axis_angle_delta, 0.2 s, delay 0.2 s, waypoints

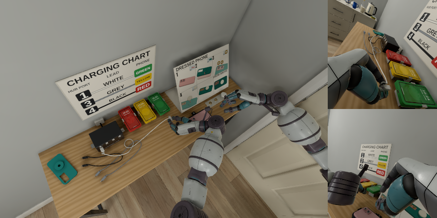R 629 -355 171, 25 66 -71, 74 34 58, 9, tips 22 37 154, 23 79 155, 8 54 92. L 765 -117 55, 85 5 -53, 10 -99 6, 0, tips 21 -43 153, 24 -71 155, 9 -56 79. Base. Camera 481 244 926, 36 -36 -86, -58 -81 9

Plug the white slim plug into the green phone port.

right position: 0.1 0.0 0.0; rotation: 0.37 0.03 0.93 0.6; gripper: 0.8; thumb: 0.0 0.1 0.0; index: 0.0 -0.1 0.0; middle: 0.0 0.0 0.0
left position: 2.2 -0.4 -0.8; rotation: -0.22 0.06 0.97 6.3; thumb: 0.2 -1.6 -0.5; index: 0.3 1.6 -0.6; middle: 0.0 0.0 0.0
base: 0.0 0.0 0.0
